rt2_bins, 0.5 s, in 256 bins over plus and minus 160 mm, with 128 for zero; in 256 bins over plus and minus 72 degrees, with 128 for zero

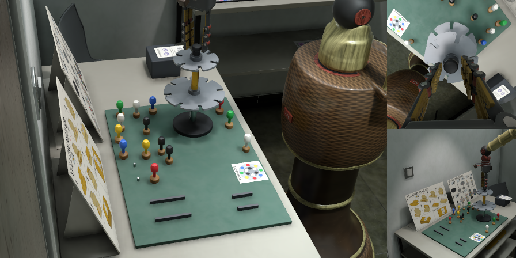R 536 -25 316, -1 0 -100, 68 -74 -1, 42. Base. Camera 1054 1434 1146, -27 -76 -60, -95 31 4

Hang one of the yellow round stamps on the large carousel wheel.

0 140 130 151 127 129 134 175 128 128 128
